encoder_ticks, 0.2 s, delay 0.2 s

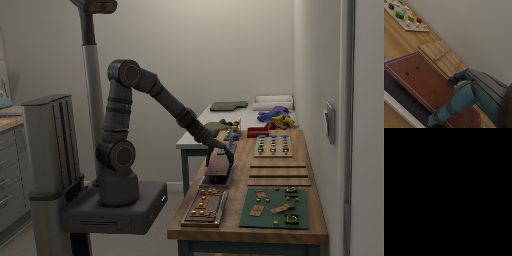R joints -52 6 0 128 -61 33 101, 363 265 48, 4 4 -100, 100 1 4, 78, tips 13 -7 104, 17 83 106, 3 82 105. Torso joints 525. Base. Camera 585 -1309 546, -19 96 -22, 98 19 -6
1453,2117,2045,3503,1360,2425,3195,78,13,-7,104,17,83,106,3,82,105,525,0,0,2048

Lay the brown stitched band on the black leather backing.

1448,2117,2047,3512,1352,2426,3211,63,12,-1,106,17,82,107,3,78,105,525,0,0,2048
